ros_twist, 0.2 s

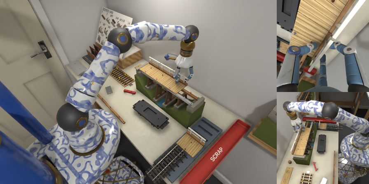R 603 -152 180, -12 3 -99, 98 -18 -12, 34, tips 0 -25 147, 21 12 147, -22 13 147. Base. Camera -23 -452 778, 49 51 -71, 64 -76 -10

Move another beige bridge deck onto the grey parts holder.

twist: {linear: {x: 0.000, y: 0.000, z: 0.000}, angular: {x: 0.00, y: 0.00, z: 0.00}}
gripper: {position: 0.027}
thumb: {thumb_x: 0.000, thumb_y: 0.020, thumb_z: 0.000}
index: {index_x: -0.019, index_y: -0.012, index_z: 0.000}
middle: {middle_x: 0.015, middle_y: -0.012, middle_z: -0.001}
cmd_vel: {linear: {x: 0.000, y: 0.000}, angular: {z: 0.00}}
